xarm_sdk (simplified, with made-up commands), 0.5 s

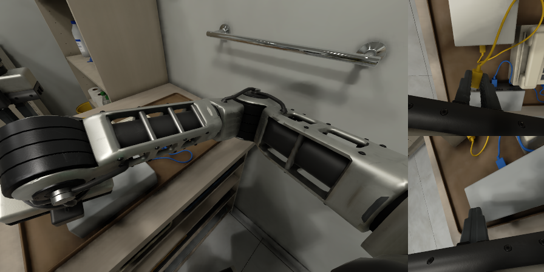R 326 169 101, 35 43 -83, 33 -89 -33, 0. L 488 253 164, 1 0 -100, 23 -97 0, 16. Base. Camera 120 -25 384, 72 -22 -66, -30 -95 0
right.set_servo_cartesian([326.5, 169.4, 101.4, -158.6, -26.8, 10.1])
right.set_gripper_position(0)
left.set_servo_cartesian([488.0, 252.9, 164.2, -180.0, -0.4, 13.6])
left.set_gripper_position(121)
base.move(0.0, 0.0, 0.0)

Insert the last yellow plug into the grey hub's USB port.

right.set_servo_cartesian([326.8, 169.3, 101.4, -158.6, -26.8, 10.1])
left.set_servo_cartesian([459.7, 255.4, 85.7, -179.8, 0.1, 28.4])
left.set_gripper_position(60)
base.move(0.0, 0.1, 0.0)
